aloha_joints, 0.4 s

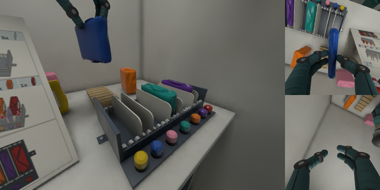R joints 167 -2 105 79 107 100 6, 541 -133 644, 73 46 -50, -66 65 -37, 23, tips 0 -21 145, 12 19 146, -12 20 147. L joints 115 53 -69 94 -74 100 -157, 480 96 267, 2 0 -100, -71 71 -1, 17, tips 0 18 145, 12 -17 146, -12 -17 146. Torso joints 448. Base. Head -5 24. Camera 197 -8 204, 91 -8 -41, -9 -100 0
[2.008, 0.931, -1.196, 1.639, -1.292, 1.749, -2.733, 0.14, 0.000, 0.018, 0.145, 0.012, -0.017, 0.146, -0.012, -0.017, 0.146, 2.908, -0.042, 1.831, 1.373, 1.862, 1.747, 0.096, 0.18, 0.000, -0.021, 0.145, 0.012, 0.019, 0.146, -0.012, 0.020, 0.147, 0.448, 0.000, 0.000, 0.000, -0.087, 0.420]

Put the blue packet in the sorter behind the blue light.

[1.957, 0.767, -1.217, 1.772, -1.365, 1.652, -2.683, 0.02, 0.000, 0.002, 0.138, 0.012, -0.003, 0.141, -0.012, -0.003, 0.141, 2.908, -0.042, 1.832, 1.374, 1.862, 1.748, 0.096, 0.18, 0.000, -0.021, 0.145, 0.012, 0.019, 0.146, -0.012, 0.019, 0.147, 0.448, 0.000, 0.000, -0.001, -0.088, 0.420]
